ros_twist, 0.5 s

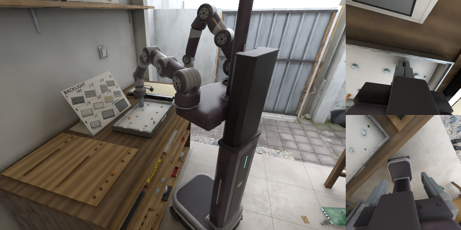R 333 -104 152, 0 0 -100, 0 -100 0, 94. L 583 128 33, 1 1 -100, 50 -86 0, 7. Base. Camera -484 744 637, 66 -57 -50, -66 -75 -1

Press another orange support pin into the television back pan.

right_twist: {linear: {x: 0.002, y: 0.000, z: -0.001}, angular: {x: 0.00, y: 0.00, z: 0.00}}
right_gripper: {position: 0.094}
left_twist: {linear: {x: 0.001, y: 0.000, z: 0.008}, angular: {x: 0.00, y: -0.01, z: 0.00}}
left_gripper: {position: 0.022}
cmd_vel: {linear: {x: 0.000, y: 0.000}, angular: {z: 0.000}}
